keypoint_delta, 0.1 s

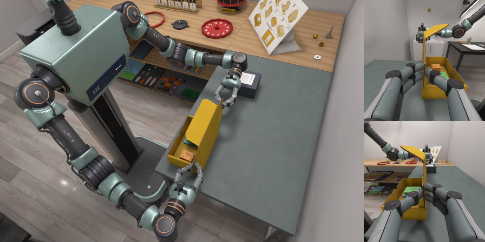R -44 774 351, 37 17 91, 93 -3 -37, 0, tips 0 -8 145, 12 6 146, -12 6 146. L 87 776 642, -43 17 -88, -90 3 44, 0, tips 0 7 145, 12 -7 146, -12 -7 147. Base. Camera 1764, -9 81 58, 99 11 0

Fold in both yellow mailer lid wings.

R482500509530501488527501483t500523487i500482491m500482491 L483500507527501486529501491t500478487i500517492m500517491 B500500500
